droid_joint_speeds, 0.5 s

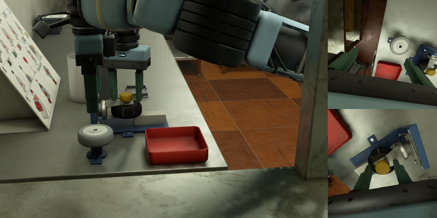R joints 151 8 -124 85 -53 68 158, 527 -36 81, 1 0 -100, 99 -15 1, 50. L joints 142 32 -101 84 -70 95 -121, 556 187 160, -1 1 -100, 15 -99 -1, 110. Torso joints 389. Camera 374 1003 451, 6 -93 -36, -100 -6 -1

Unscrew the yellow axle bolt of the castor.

[0.00, 0.00, 0.00, 0.01, 0.00, 0.00, 0.01, 0.88, 0.00, 0.00, 0.00, 0.00, 0.00, 0.00, 0.00, 0.00, 0.000]
